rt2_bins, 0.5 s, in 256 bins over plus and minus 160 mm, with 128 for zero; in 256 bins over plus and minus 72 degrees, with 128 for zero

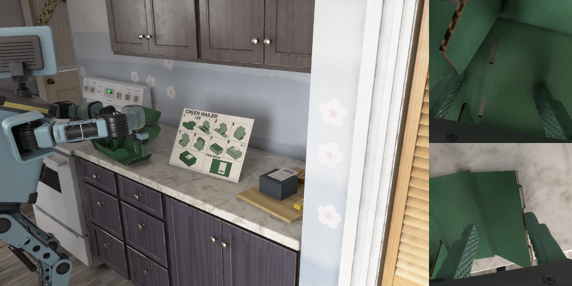R 540 -194 59, 1 4 -100, 9 -100 -4, 54. L 514 105 15, 1 0 -100, 6 -100 0, 80. Base. Camera -256 -1856 765, 57 74 -35, 78 -62 -3

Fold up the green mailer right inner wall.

0 125 164 139 128 128 128 139 128 128 128 128 128 128 70 128 128 128
